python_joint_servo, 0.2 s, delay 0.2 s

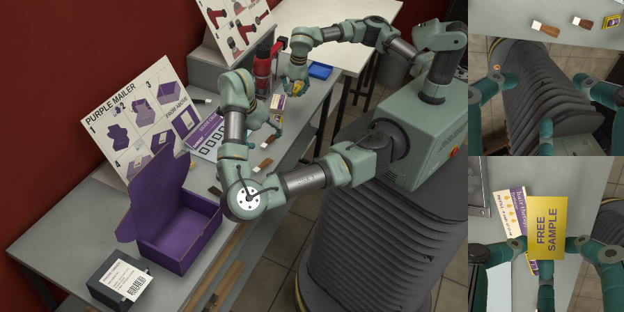R joints 93 18 -88 90 -129 112 40, 534 -46 896, 8 -1 -100, -99 8 -8, 25, tips 0 -28 145, 22 15 145, -5 3 137. L joints 79 78 -44 119 -100 127 -23, 330 323 1041, 0 -44 -90, 87 -45 22, 72, tips 0 43 146, 38 -22 147, -38 -22 147. Torso joints 276. Base. Camera -301 997 1849, 53 -48 -70, -67 -75 0
right.servo_j([1.619, 0.314, -1.540, 1.574, -2.245, 1.947, 0.701])
right.gripper.move(0.025)
right.move_thumb(0.000, -0.028, 0.145)
right.move_index(0.022, 0.015, 0.145)
right.move_middle(-0.005, 0.003, 0.137)
left.servo_j([1.378, 1.359, -0.771, 2.082, -1.748, 2.212, -0.398])
left.gripper.move(0.072)
left.move_thumb(0.000, 0.043, 0.146)
left.move_index(0.038, -0.022, 0.147)
left.move_middle(-0.038, -0.022, 0.147)
torso.move(0.276)
base.move(0.000, 0.000, 0.000)

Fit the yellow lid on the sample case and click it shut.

right.servo_j([1.605, 0.110, -1.558, 1.476, -2.234, 1.899, 0.630])
right.gripper.move(0.009)
right.move_thumb(0.000, -0.009, 0.137)
right.move_index(0.004, -0.008, 0.132)
right.move_middle(-0.003, 0.002, 0.136)
left.servo_j([1.380, 1.356, -0.771, 2.083, -1.749, 2.213, -0.395])
left.gripper.move(0.071)
left.move_thumb(0.000, 0.043, 0.147)
